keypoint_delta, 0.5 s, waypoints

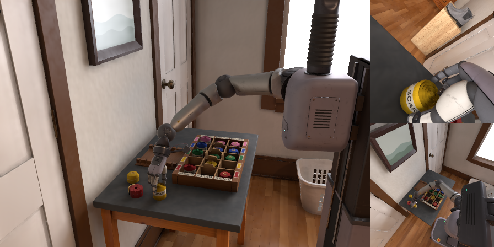R -107 634 1000, 0 100 0, -41 0 -91, 41, tips 13 2 105, 12 76 105, 5 36 62, -8 34 55. Base. Camera 679, -1 36 93, 100 2 0

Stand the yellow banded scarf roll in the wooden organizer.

R500502500500501495504501505t500505500i500495500m500500500r500500500 B500500500
